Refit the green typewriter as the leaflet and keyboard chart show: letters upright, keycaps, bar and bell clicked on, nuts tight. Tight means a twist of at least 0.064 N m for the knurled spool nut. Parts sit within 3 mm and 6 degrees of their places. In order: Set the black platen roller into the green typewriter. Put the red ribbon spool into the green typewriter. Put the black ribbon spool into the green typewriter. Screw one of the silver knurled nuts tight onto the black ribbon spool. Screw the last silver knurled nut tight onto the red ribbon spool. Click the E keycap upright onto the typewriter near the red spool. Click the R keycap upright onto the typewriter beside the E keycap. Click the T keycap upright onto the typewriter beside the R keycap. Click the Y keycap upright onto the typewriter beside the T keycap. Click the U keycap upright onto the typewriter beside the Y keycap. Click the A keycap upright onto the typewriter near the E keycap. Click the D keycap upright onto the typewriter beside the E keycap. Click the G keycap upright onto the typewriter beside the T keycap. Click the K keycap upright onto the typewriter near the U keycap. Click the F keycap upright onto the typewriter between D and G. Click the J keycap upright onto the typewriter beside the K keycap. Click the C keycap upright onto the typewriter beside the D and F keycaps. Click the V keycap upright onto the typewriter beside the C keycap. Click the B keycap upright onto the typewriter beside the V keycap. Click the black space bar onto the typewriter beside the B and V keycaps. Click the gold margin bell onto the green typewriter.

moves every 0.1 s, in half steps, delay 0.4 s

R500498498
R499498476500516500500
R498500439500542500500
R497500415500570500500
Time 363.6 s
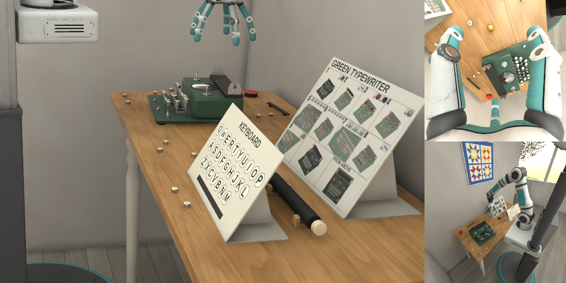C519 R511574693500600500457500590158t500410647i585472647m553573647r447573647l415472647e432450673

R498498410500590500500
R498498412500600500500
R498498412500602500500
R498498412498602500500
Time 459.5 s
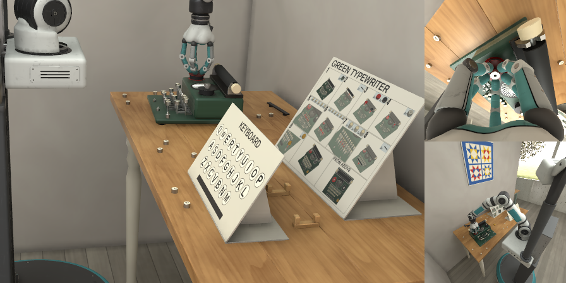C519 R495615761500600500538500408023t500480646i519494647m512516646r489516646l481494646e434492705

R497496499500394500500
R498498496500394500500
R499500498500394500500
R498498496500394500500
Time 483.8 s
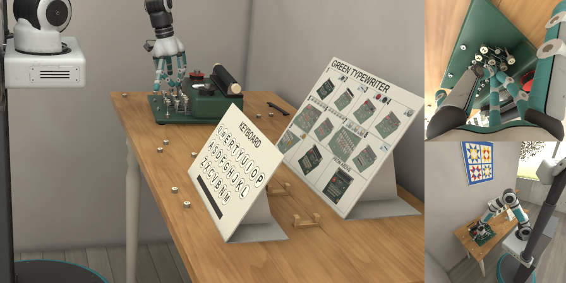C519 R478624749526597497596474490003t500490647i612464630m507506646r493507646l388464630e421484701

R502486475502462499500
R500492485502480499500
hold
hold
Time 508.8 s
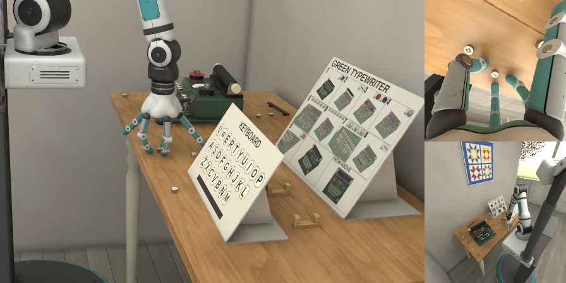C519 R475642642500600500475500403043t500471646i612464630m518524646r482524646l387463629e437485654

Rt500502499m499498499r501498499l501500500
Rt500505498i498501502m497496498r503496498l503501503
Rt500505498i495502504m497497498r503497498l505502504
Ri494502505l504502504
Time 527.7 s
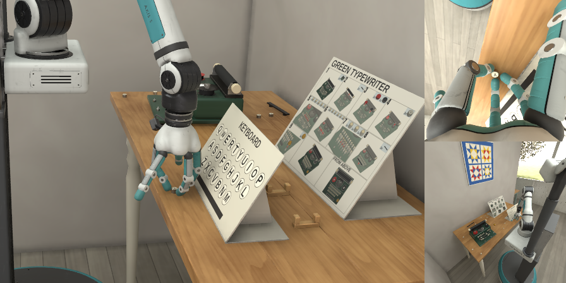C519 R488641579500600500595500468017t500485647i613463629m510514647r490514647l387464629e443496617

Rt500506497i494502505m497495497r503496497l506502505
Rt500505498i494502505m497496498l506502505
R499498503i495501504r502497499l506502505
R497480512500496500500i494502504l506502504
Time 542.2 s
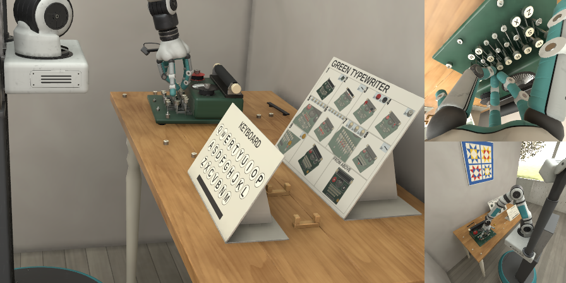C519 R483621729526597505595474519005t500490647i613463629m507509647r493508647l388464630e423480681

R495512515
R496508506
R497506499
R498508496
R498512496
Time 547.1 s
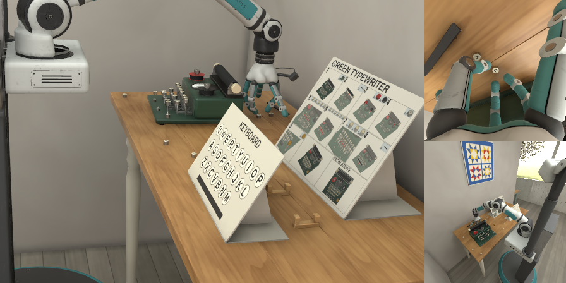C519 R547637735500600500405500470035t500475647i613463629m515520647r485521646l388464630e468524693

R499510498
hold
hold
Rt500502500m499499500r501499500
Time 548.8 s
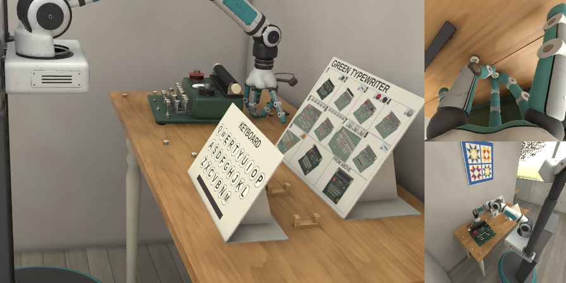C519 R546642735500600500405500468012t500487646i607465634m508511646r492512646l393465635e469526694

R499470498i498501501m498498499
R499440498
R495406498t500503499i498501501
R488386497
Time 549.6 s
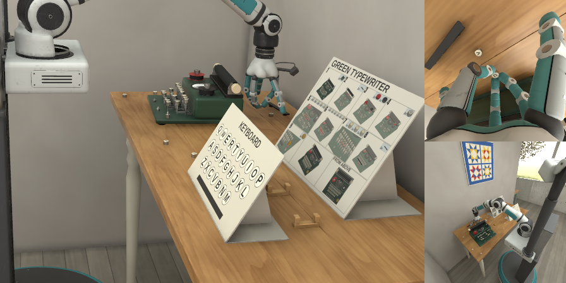C519 R546630735500600500405500468012t500487646i601467639m508511646r491512646l394465636e466520692

R409462486501546497500
R428486489503578497500
R443500489505594496500
R450504491505594496500
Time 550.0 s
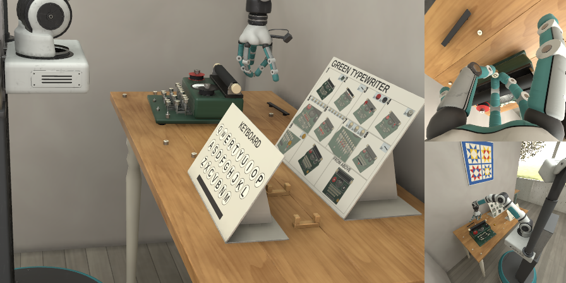C519 R536606734501600500405501469012t500487646i599468640m508511646r492511646l395466636e454502688

R451506492507592495500
R454508493507592495500
R454508493509592496500
R456510493511590495500
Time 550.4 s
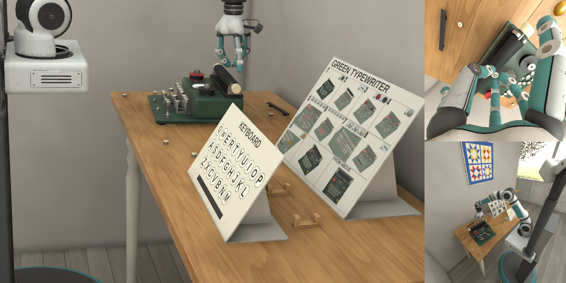C519 R520601732505600501402504518011t500487646i598469640m508511646r492511646l395466636e441490683

R458510492511590495500
R458510492512588497500
R458512492514588496500
R458512492514588496500
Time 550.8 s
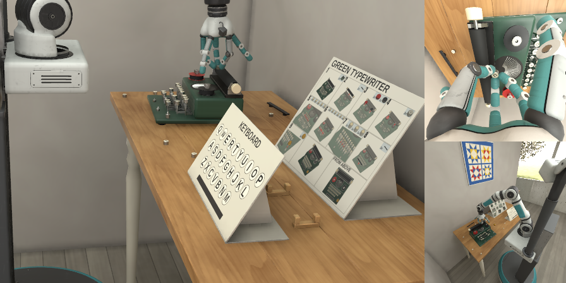C519 R510604731510600502436505577011t500487646i598469640m508511646r492511646l395466636e434485681

R458514494516586497500t500504498i500500501m498498499
R460516493516584497500
R463518494516582497500
R465520493518582497500
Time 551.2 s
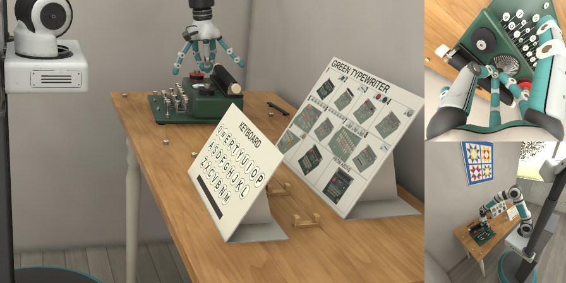C519 R501606729515599503498497600011t500487646i598469640m508511646r492511646l395466636e428481679

R466522492518580497500
R469526494519574499500
R472530495519572499500
R476534495516560497500
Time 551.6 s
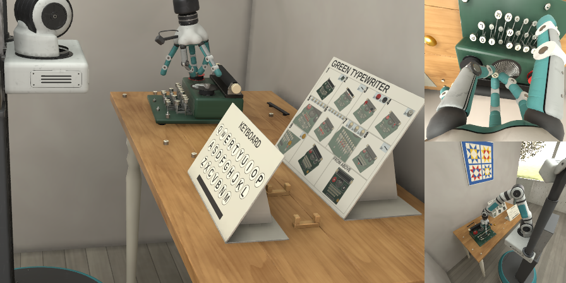C519 R493610729519598504557486581011t500487646i598468641m508511646r492511646l395466636e423480678

R483540496513538499500
R490538498506520500500
R497520497
hold
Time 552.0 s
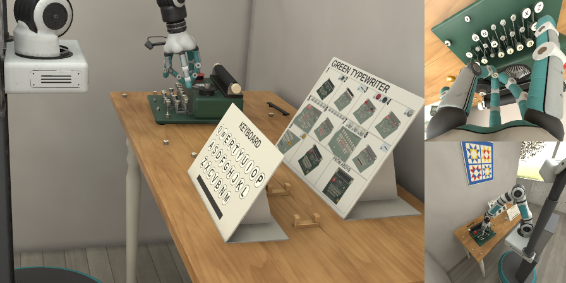C519 R487616727524597505591476535011t500487646i598469641m508511646r492511646l395466636e422479678

hold
hold
R499502498
R500506500500502500500
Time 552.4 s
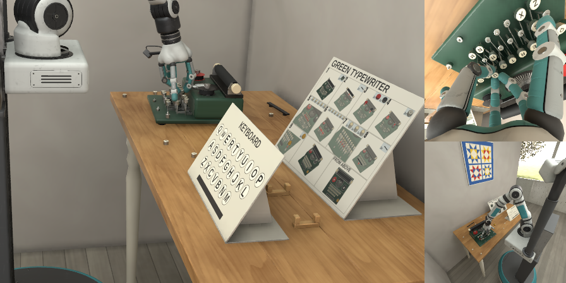C519 R484623727525597505595474516011t500487646i598469641m508511646r492511646l395466636e424481682

R500506500
R499506498
R498506496
R499506498
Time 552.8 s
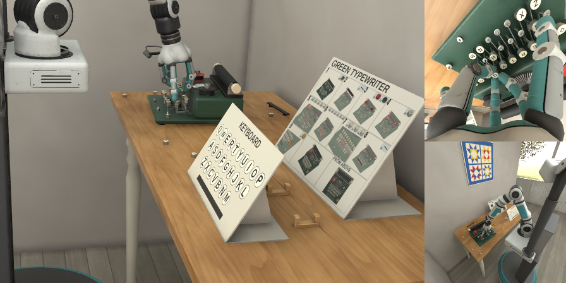C519 R484624727525597505595474516011t500487646i598469641m508511646r492511646l395466636e424481682

R499504498
hold
hold
Rt500502499m499500500r501499499
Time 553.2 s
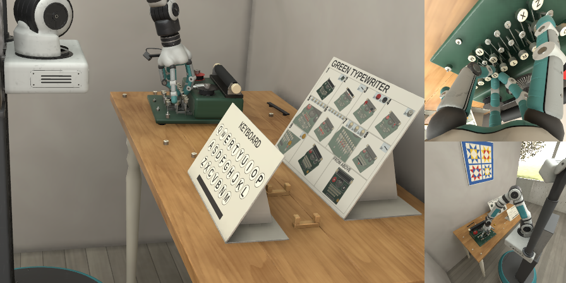C519 R484625727525597505595474515011t500487646i598469641m508511646r492511646l395466636e426482683

R501502497500502500500t500501500m500501500r501500500
Rt500499500r500501500
R499502498500498500500m501501500r499501500
Rt500499499m501502500r499502500
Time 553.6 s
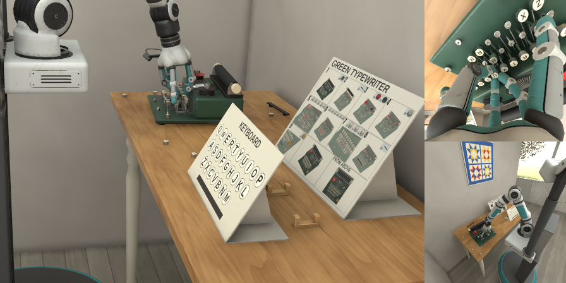C519 R484625728526597505595474515011t500487646i598469641m508510646r491511646l395466636e426482683

R499502498499498503500t500499499m501503500r498502500
Rt500498500m502504501r498504501
R501500497500498500500m503504501r497504501
Rt500499500m503505502
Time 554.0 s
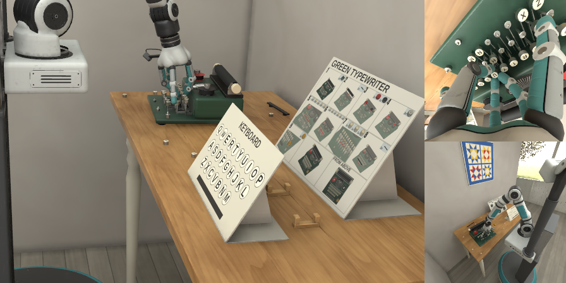C519 R484626727526596505595473515012t500485647i598469641m508510645r491511646l395466636e426482683

Rm503505502r497505502
R502500499i505498497m503506503r497506503l498499498
R500486500t500503500i515495488m500501502r500501502l492497493
R497466499t500504501m499500502r501500502
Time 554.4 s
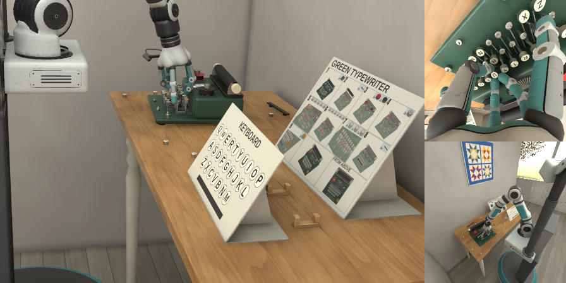C519 R484626727526597505595474516014t500483646i598469641m509511645r491512645l395466636e426482683

R495466489m498498501r503497501
R497486477500496500500t500505500m497496500r503496500
R500500478m497496500r503495500
R500502489498498501500t500504498i503499497m498497498r502497498
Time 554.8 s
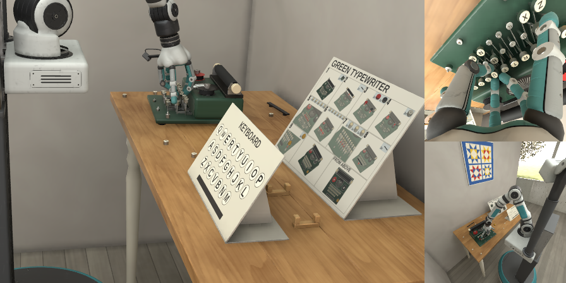C519 R484625727526597505595474516018t500483646i604466637m510513646r489514646l394466636e425482683

R498500496t500505498i500499500m497496498r503496498l503501503
Rt500501500i503499497m499499499r502499499l500500499
Rt500502499i502499498m497497499r503497499l501500501
R497500497502486499500i499501501l503501502
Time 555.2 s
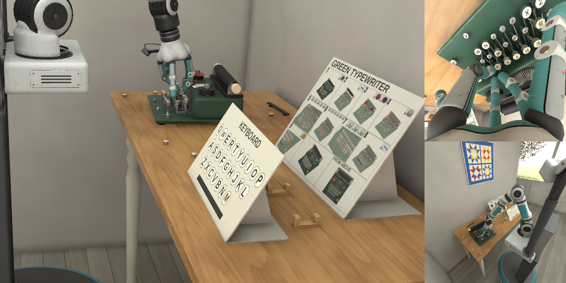C519 R484621724526597506595474518008t500489647i609465632m508510647r492510647l388463630e422480679

R492502497502462499500t500498501i504499496m499500500r501500500l496499496
R490504496500448500500i504499496m499501501l497499497
R490504498500448500500i504499496
R492504497500452500500i504499496m499501500r501501500
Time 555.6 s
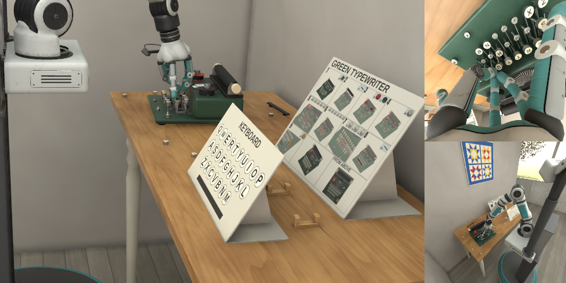C519 R484621724525597505595474519003t500492645i609464632m507508646r493508646l390464632e422480679

R495504498500464500500
R500506500500482500500
R503506501
R503504501
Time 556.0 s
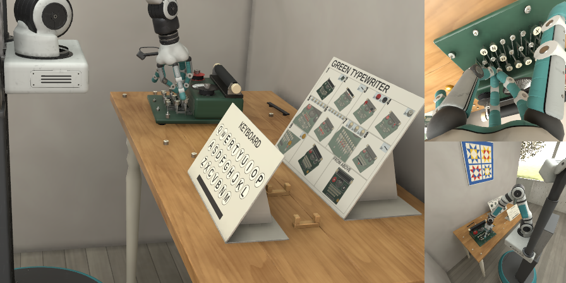C519 R482622724522597513584474548004t500491646i609465633m507508647r493508647l388463630e423479677

R503500503500504500500
R505500502500508500500
R506500504502518499500
R504500505502528499500
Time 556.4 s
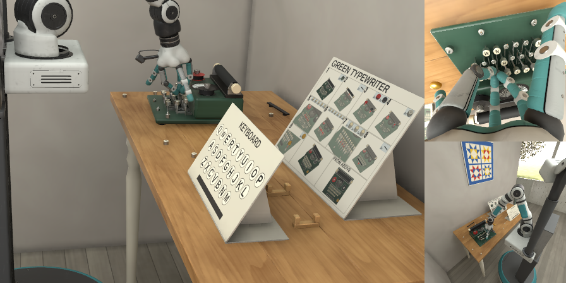C519 R482624725520597516575474561005t500490646i609465633m507508647r493508647l388463629e424480678

R504498505500528500500m498502501
R503494503r502502501
R501490497500516500500r501501501
R500486489500534500500m499500500r501500500
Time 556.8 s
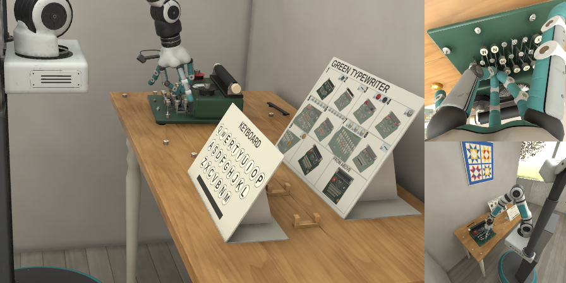C519 R483624726521597515579474556003t500490646i609465633m507507646r493507646l388463629e425480678

R500486485500550500500
R499490487500540500500
R500496494500518500500
hold
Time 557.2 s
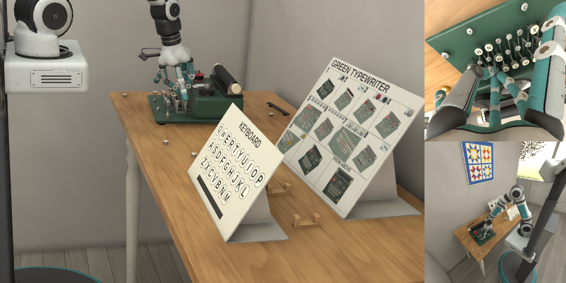C519 R484623726523597512587474543005t500490646i609465633m507509647r493509647l388463629e424480679

R499498498
hold
R498502505500506500500
R495508515500516500500
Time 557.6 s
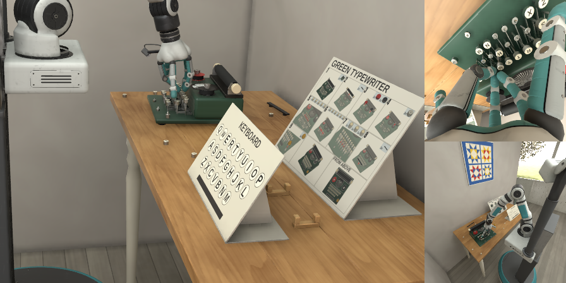C519 R484621724525597505595474519005t500490646i609465633m507508647r493509647l387463629e423480679

R496510517499514498500
R497508508
R496506502502502499500
hold
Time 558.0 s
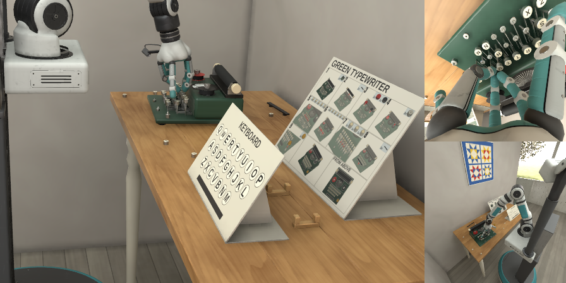C519 R484622725525597504595475516005t500490646i609465633m507508647r493509647l387463629e423480680

R498502496500488500500m499500499
R500502494500470500500
R500500494500470500500
R498500496500484500500r502500499
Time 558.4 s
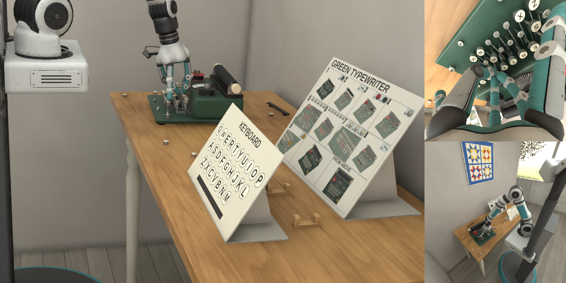C519 R483624727526596503596474510005t500490646i609465633m507508647r493509647l387463629e424481683

R499498498m498499499
R499496498m499499500r503499499
R501490491501506502500r502499499
R502482480501516502500r501500500
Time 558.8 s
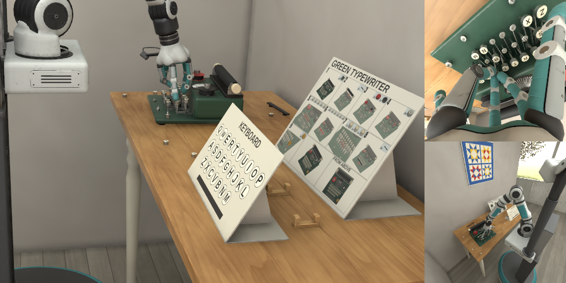C519 R483624727526596507593473526005t500490646i609465633m507509647r493508647l387463629e424481681

R502484480500516500500r501500500
hold
hold
hold
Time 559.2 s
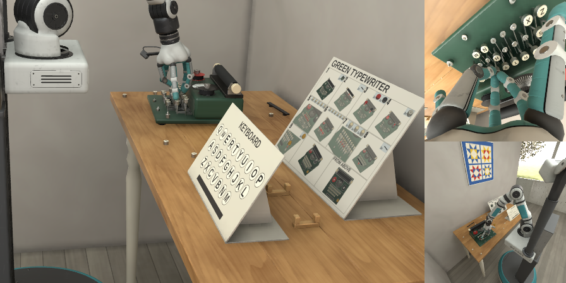C519 R483623726525597507594474524005t500490646i609465633m507508647r493508647l387463629e424480681

R499498498
R498498501
R497504508
R495510515
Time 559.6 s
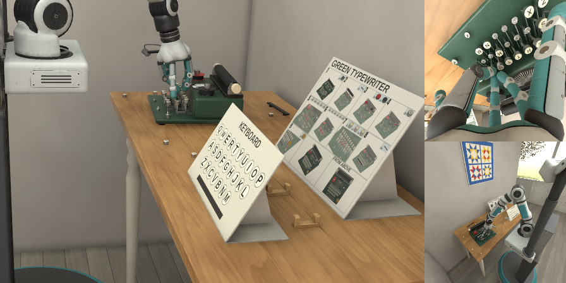C519 R484621724525597505595474519005t500490646i609465632m507508647r493508647l388463629e422480679

R497510512
R498506505
R498506501
R499508498
R498510496
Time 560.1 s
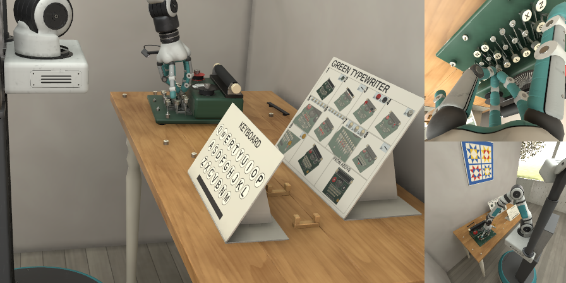C519 R483622726525597505595474519005t500490646i609465632m507508647r493508647l387463629e423480681

R498512496
R497512497
Rm498501499r503500499
R498502496
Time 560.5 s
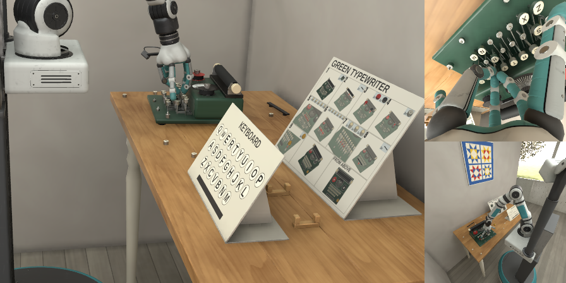C519 R483624727526597505595474519005t500490646i609465632m507508647r493508647l387463629e424481682

R500490494
R502482484m498500500
R501480476m499500500r502500500
R501488482r501500500
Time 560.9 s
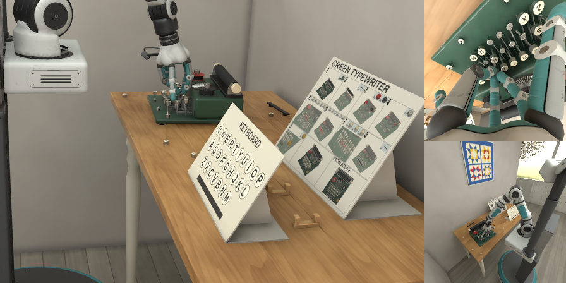C519 R483624727526596505595473519005t500490646i609465632m506508647r492508647l388463629e424481682

Rm499499500
R499498498
hold
R498492501t500498500m500501499r500501499
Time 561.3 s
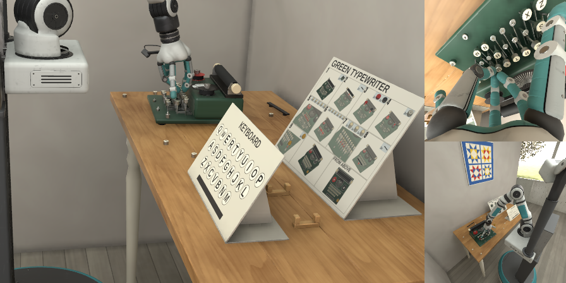C519 R484622725525597505595474519005t500490646i609465632m507509647r493509647l387463629e423480679

R494476511t500494500m502504499r498504499
R488456527t500491500m504507499r496507499
R475444554t500489500m506509500r494509500
R466444579498496501500t500489501m507510501r493510501
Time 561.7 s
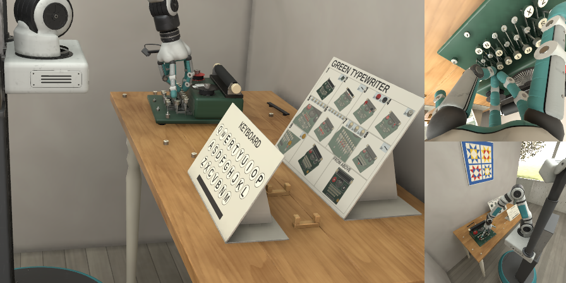C519 R484621724525597505595474519005t500490646i609465632m507508647r493509647l387463629e422480679

R462448596493476505500t500489501m507510501r493510501
R460454601488454507500t500492500m506508500r494508500
R457460605485432511500
R456466607482418514500r498502500
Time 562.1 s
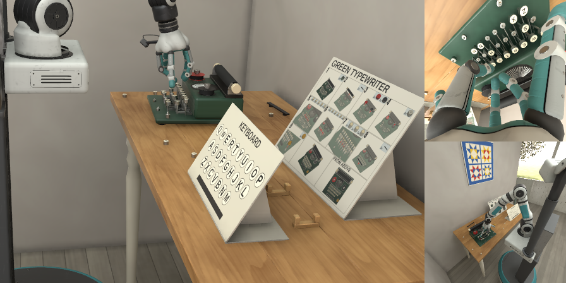C519 R481613731526597505595474519019t500482646i609465632m510514646r490514646l387463629e418478677

R457482609483412516500t500499500
R459502608487410516500
R463534598490410517500
R467564581494416516500
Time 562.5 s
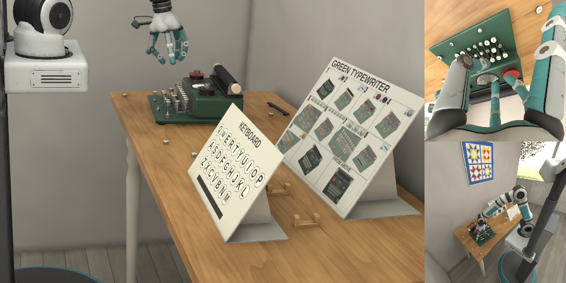C519 R472603753520598504585481549043t500471647i609465632m517524646r483524646l387463629e415479683

R477592558497440512500
R486606534500466506500
R494604516501486502500
R495590504
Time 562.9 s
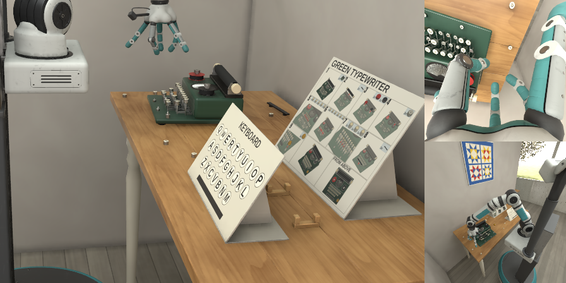C519 R463604776506600501537497593045t500470647i609465632m518525646r482525646l387463629e419487699

R499570498
R501548497
R501522497
R498506496
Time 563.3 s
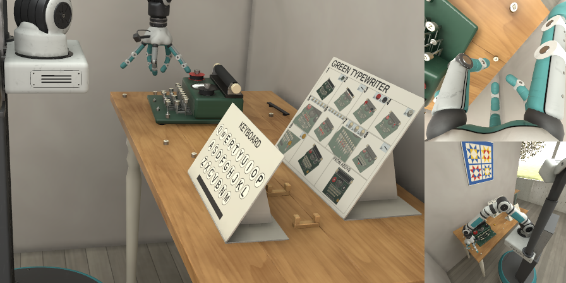C519 R459626786500600499506501600045t500470647i609465632m518525646r482525646l388463629e425500713

hold
hold
hold
hold
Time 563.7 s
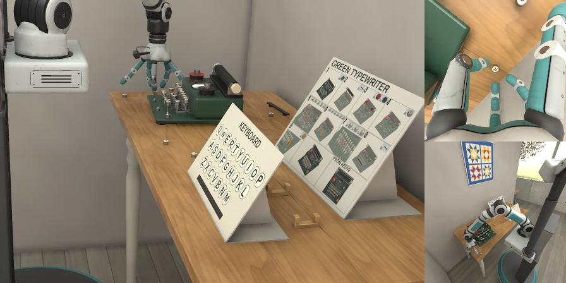C519 R459637786500600499507501600045t500470647i609465632m518525646r482525646l388463629e427506718

R499500498t500504500m498498500r502497500
R497506499t500505500m497497500r503496500
R497514499m497497500
R499518498t500502499i503499497m499499499r501499499
R498516496t500505498i501499499m498497499r503497499l504501504
R498510496t500499500i503499497m501500500r500501500l499500500
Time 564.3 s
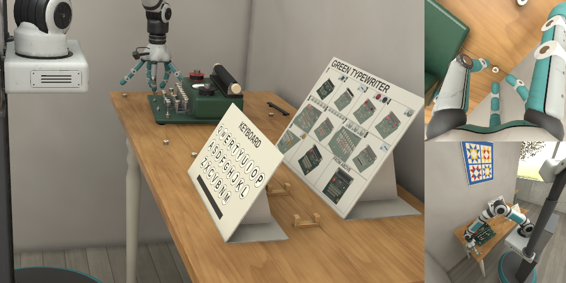C519 R459638786500600500507500600042t500472647i609465632m518524646r483523647l387463629e427506718

Rt500502500i502499497m499498500r501498500l501501501
Rt500502499i499500500r501498499l502501502
Ri498501502l504501504
Rt500498501i507498494m500500501r499501501l496499496
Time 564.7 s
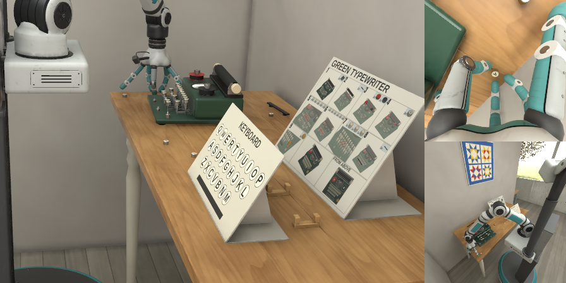C519 R459641786500600500507500600034t500477645i609465633m515521646r485520646l389464631e427508719

Rt500498502i507498494r499501501l496498496
Rt500502502m498498501r502498501
Rt500507501m496495501r504494501
Rt500510500m494492500r506492500
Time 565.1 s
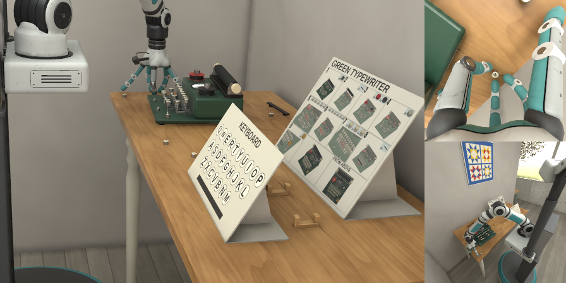C519 R459642786500600500507500600031t500478645i606466635m515520646r486519645l392465634e427508720

Rt500506500m493491500r507491500
Rt500506499m496495499r504495499
Rt500503500
Rt500505498i499500501m499498498r501498498l501501501
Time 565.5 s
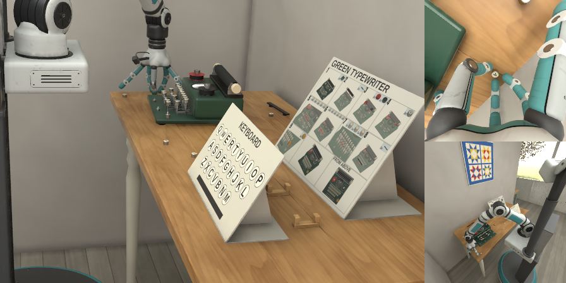C519 R459641786500600500507500600025t500481647i613464630m513517647r488517647l387463629e427508719

Rt500505497i496501503m498497497r502497497l504502504
Rt500505497i494502505m497496497r503496497l506502505
Ri495502505m497496498r503496498l506502505
Ri494502505l505502504
